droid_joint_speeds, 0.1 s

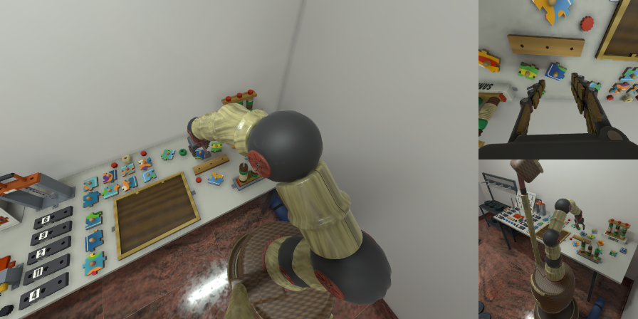R joints -30 -3 47 85 -6 27 10, 592 306 148, 37 16 -91, -41 91 -1, 60. Torso joints 88. Base. Head -9 56. Camera 46 183 827, 55 -9 -83, -16 -99 0

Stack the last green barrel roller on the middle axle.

[-0.13, 0.58, -0.12, -0.53, -0.06, 0.08, 0.06, 0.54, 0.000, 0.000, 0.000, 0.00, 0.00, 0.00]
